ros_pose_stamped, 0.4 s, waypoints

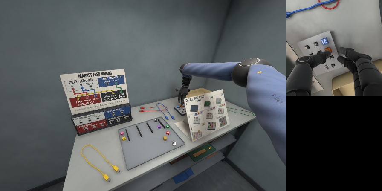R 1030 -283 73, 4 0 -100, 100 3 4, 21, tips 0 -22 176, 15 22 179, -15 21 178. Base. Camera 149 7 593, 88 11 -46, 12 -99 0
pose: {position: {x: 1.0304, y: -0.2834, z: 0.0728}, orientation: {x: 0.697, y: 0.717, z: 0.012, w: 0.013}}
gripper: {position: 0.0208}
thumb: {thumb_x: 0.0000, thumb_y: -0.0221, thumb_z: 0.1765}
index: {index_x: 0.0152, index_y: 0.0217, index_z: 0.1786}
middle: {middle_x: -0.0152, middle_y: 0.0208, middle_z: 0.1776}
base: {forward: 0.0000, left: 0.0000, turn_left: 0.000}

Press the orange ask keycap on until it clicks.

pose: {position: {x: 1.0322, y: -0.2818, z: 0.0603}, orientation: {x: 0.699, y: 0.714, z: 0.015, w: 0.015}}
gripper: {position: 0.0206}
thumb: {thumb_x: 0.0000, thumb_y: -0.0213, thumb_z: 0.1765}
index: {index_x: 0.0152, index_y: 0.0218, index_z: 0.1785}
middle: {middle_x: -0.0152, middle_y: 0.0211, middle_z: 0.1775}
base: {forward: 0.0001, left: -0.0001, turn_left: 0.000}
